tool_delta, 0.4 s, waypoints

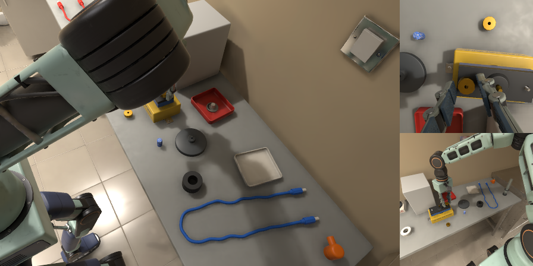R -33 561 532, 0 100 0, -79 0 61, 36. Base. Camera 675, 11 82 56, 99 -14 0

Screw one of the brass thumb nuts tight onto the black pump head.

R500500500500500500482 B500500500
